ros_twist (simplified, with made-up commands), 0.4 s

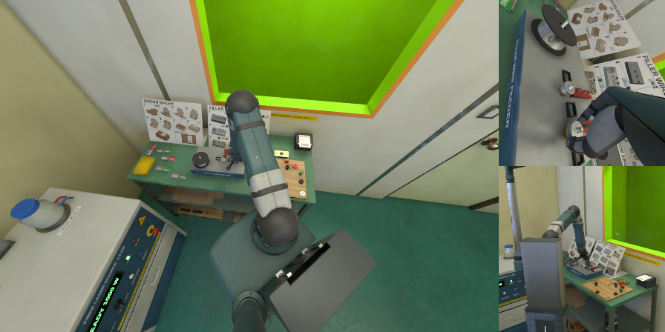R 565 -153 939, 1 -24 -97, 100 2 0, 15, tips 15 25 124, 15 65 126, 7 44 67. Base. Head -35 56. Camera -1 132 1797, 46 -32 -83, -57 -82 0

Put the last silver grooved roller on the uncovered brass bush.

twist: {linear: {x: 0.001, y: -0.001, z: -0.005}, angular: {x: 0.00, y: 0.00, z: 0.00}}
gripper: {position: 0.018}
thumb: {thumb_x: 0.000, thumb_y: -0.021, thumb_z: 0.003}
index: {index_x: -0.001, index_y: 0.022, index_z: 0.004}
middle: {middle_x: 0.000, middle_y: 0.000, middle_z: 0.000}
cmd_vel: {linear: {x: 0.000, y: 0.000}, angular: {z: 0.000}}
head: {pan: 0.00, tilt: 0.00}
